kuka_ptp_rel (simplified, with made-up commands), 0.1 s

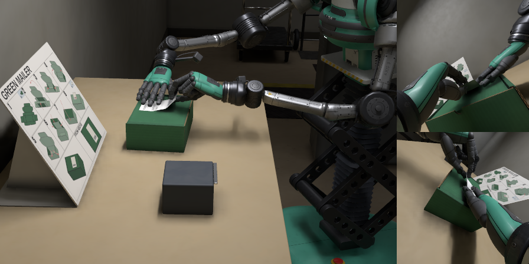R joints 58 13 -39 54 79 -54 -56, 655 -24 808, 14 26 -96, 42 86 29, 34, tips 56 104 74, 27 148 91, 4 158 96, -18 148 93, -40 123 85. L joints 22 21 -28 96 -38 -11 66, 641 84 888, 78 -30 -55, -54 13 -83, 0, tips 15 -40 124, 24 -51 125, 6 -53 124, -10 -43 56, -22 -42 51. Torso joints 231. Base. Camera 1049 1615 1446, -28 -88 -39, -96 29 2

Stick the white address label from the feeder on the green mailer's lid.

R: GRIP(18.9)
R: SET_index({index_x -0.1, index_y -0.9, index_z 1.0})
R: SET_middle({middle_x 0.0, middle_y -1.0, middle_z 1.1})
R: SET_ring({ring_x 0.9, ring_y -1.8, ring_z 2.3})
L: PTP_REL {A1 0.41, A2 0.26, A3 -0.37, A4 0.14, A5 0.41, A6 -0.43, A7 -0.03}
L: SET_thumb({thumb_x -1.0, thumb_y 4.5, thumb_z 1.5})
L: SET_index({index_x 0.5, index_y -2.5, index_z 0.6})
L: SET_middle({middle_x 0.1, middle_y -2.5, middle_z 1.0})
